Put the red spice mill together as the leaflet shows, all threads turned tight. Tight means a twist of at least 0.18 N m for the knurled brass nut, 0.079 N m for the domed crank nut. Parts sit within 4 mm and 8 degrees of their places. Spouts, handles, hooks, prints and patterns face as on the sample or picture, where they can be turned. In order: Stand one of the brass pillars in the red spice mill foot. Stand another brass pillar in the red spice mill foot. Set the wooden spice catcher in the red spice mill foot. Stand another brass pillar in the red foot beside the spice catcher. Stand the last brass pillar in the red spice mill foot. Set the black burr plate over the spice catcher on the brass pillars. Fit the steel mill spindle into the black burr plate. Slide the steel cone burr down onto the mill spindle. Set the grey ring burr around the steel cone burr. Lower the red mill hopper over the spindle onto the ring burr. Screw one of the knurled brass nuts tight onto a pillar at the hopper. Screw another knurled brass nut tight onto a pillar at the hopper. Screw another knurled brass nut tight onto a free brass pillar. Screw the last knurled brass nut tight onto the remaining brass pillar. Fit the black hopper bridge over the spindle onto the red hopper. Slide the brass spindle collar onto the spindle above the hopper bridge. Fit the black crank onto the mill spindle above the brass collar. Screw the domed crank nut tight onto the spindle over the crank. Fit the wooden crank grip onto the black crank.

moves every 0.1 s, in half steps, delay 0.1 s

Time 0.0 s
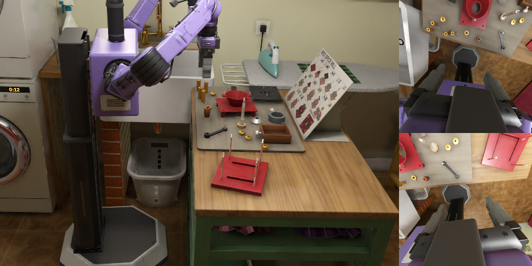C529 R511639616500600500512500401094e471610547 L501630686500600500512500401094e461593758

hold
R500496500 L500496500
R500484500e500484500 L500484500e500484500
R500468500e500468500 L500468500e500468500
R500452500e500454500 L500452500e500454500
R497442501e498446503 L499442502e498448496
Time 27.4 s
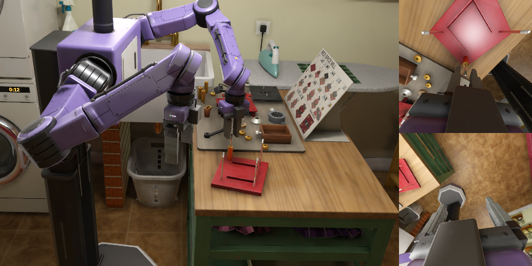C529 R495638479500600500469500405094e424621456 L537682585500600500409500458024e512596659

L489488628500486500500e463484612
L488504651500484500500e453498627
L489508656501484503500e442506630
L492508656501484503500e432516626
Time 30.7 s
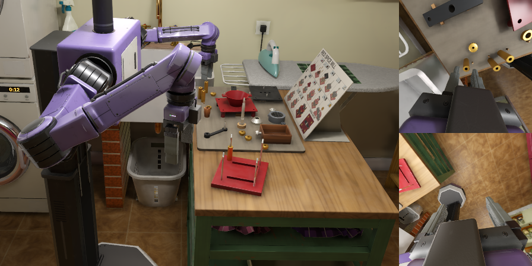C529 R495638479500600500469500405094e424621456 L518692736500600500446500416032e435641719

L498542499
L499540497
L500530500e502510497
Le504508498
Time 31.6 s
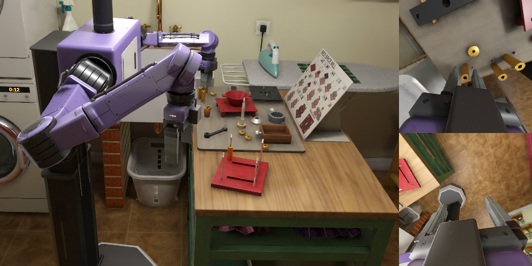C529 R495638479500600500469500405094e424621456 L518701735500600500446500416032e435643718

hold
hold
hold
L500490500
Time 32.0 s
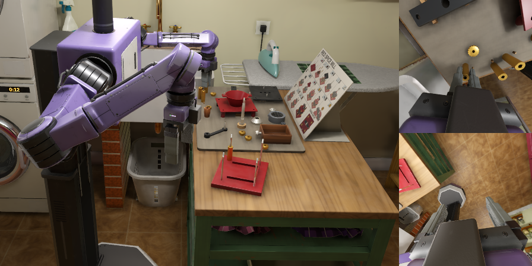C529 R495638479500600500469500405094e424621456 L518701735500600500445500416017e435643718

L500474500
L500452500
L500432500
L501420496e506484506
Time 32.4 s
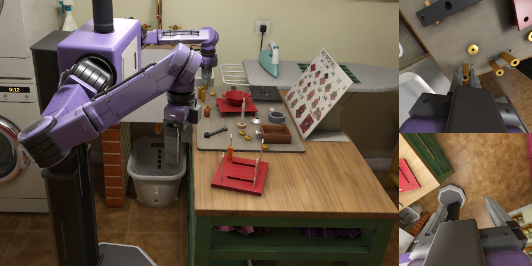C529 R495638479500600500469500405094e424621456 L518696735500600500445500416017e435642719

L503416488
L510426468499498502500
L517440442
L526458411500498500500
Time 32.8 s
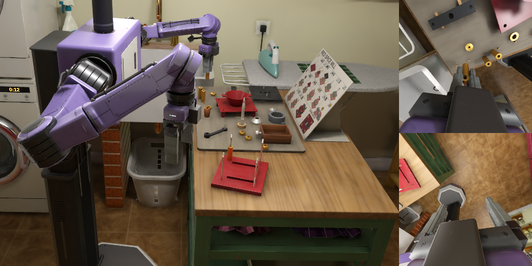C529 R495638479500600500469500405094e424621456 L518681732500600500446500416017e436638720

L533470383500498500500
L538480364500496500500
L541484356
L542486355500496500500
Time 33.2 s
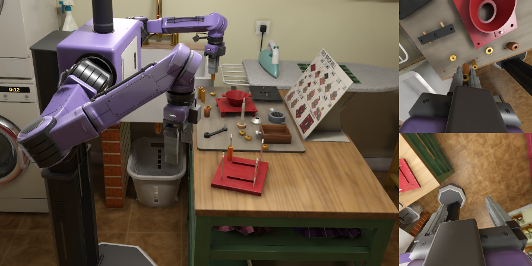C529 R495638479500600500469500405094e424621456 L525676711500600501447501415017e441631722

L542486355497496501500
L542484355497496501500
L541484356498496499500
L540484354498496499500
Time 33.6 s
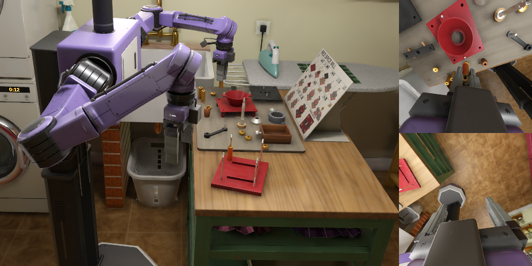C529 R495638479500600500469500405094e424621456 L532673684499600501449500414017e456620722

L542484355498496499500
L542484355498496499500
L542484355498496499500
L542484355498496499500
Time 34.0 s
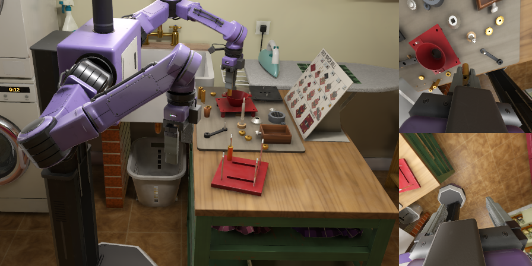C529 R495638479500600500469500405094e424621456 L540671658499600501452500412017e476604714

L542484355498496499500
L545482354497496498500e587458395
L545482354497496498500e579472389
L545482354498496496500e572482382
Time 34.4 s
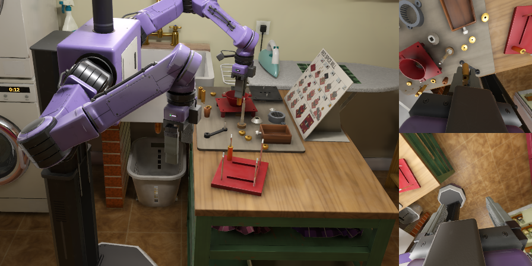C529 R495638479500600500469500405094e424621456 L547668631499600501454500411017e494593696

L545484354499496497500e562488375
L543482353e554494370
L543482353498496499500e544504366
L542482359
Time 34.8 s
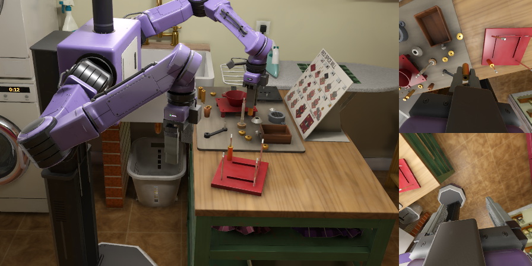C529 R495638479500600500469500405094e424621456 L555665604499600501456500410017e506591673

L539484370497496498500
L533490394
L526498421
L518506452499498497500
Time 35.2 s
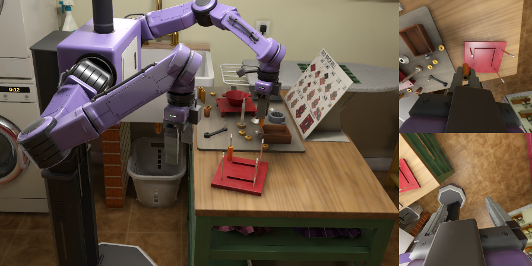C529 R495639479500600500469500405094e424621456 L561663582499600500458500409017e511593649

L512514479
L506514494
L503510502
hold
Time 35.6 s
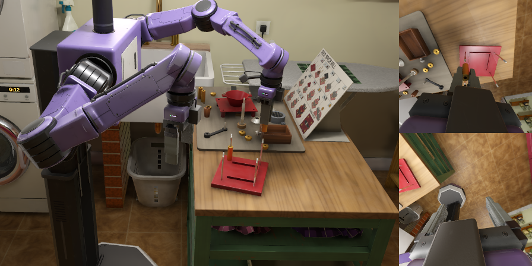C529 R495638479500600500469500405094e424621456 L563666577500600500458500409017e511596642

Le504508505
L500500500
hold
hold
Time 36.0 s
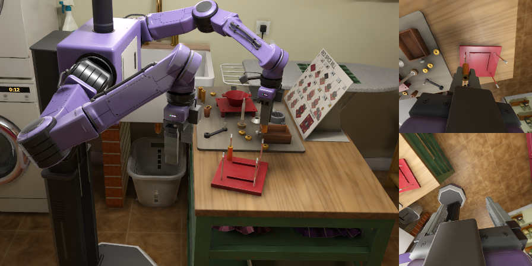C529 R495638479500600500469500405094e424621456 L563666577500600500458500409017e512597643

hold
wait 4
L499510502500500500507
L499522502
L499532502
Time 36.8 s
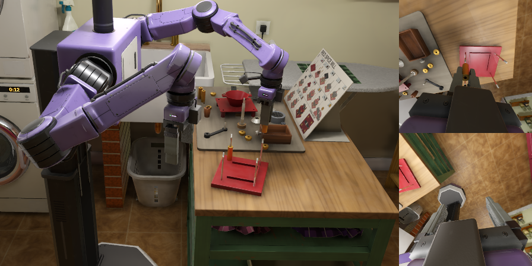C529 R495638479500600500469500405094e424621456 L563667578500600500458500409017e512597643

L499532502
L499530502498500499500
L499528502
L499540502
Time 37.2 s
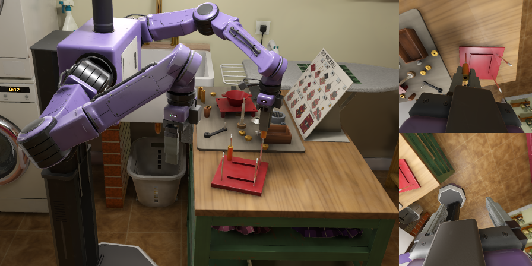C529 R495638479500600500469500405094e424621456 L563673578500600500458500409017e513599643

L500558500
L500576500e508542491
L501584498e508550491
L498588499
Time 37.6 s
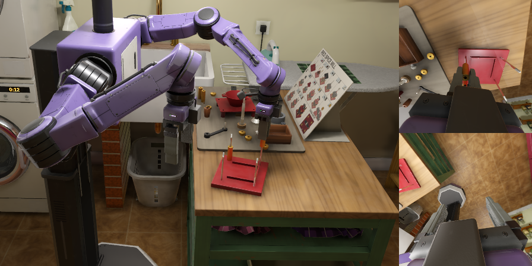C529 R495638479500600500469500405094e424621456 L563682578500600500458500409017e514604642

L499582502
L499564502
L500540500
L500518500
